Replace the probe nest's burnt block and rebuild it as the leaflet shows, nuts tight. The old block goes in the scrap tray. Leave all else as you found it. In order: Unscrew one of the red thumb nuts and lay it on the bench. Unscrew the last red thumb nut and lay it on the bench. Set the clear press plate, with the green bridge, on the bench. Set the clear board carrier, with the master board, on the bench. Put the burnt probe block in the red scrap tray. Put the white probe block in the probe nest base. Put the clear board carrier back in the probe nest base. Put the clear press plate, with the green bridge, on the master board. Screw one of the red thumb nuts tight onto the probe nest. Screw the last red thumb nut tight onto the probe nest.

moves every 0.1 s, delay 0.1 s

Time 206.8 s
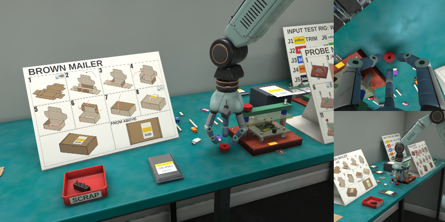C523 R536595419500600499428501569041t500472647i525514647m475514647e576471373

R500514499
R500507500
R500503500501500501500
hold
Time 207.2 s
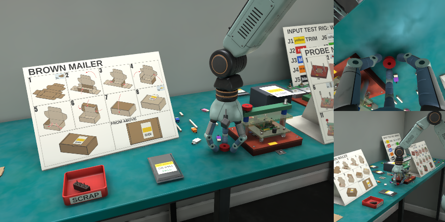C523 R536601419500600499428501569041t500472647i525514647m475514647e574474376

hold
hold
Rt500505500i495497500m506497500
hold
Rt500506500i495497500m506497500
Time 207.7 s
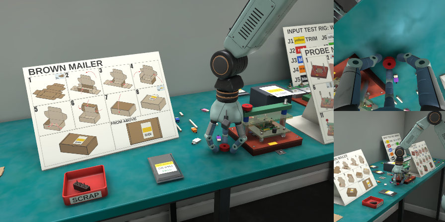C523 R536601419500600500427500569039t500473647i524514647m476514647e574473376

Rt500506500i495497500m506496500
Rt500505500i495497500m506496500
Ri495497500m503498499
Rt500504498i495497498m506496497
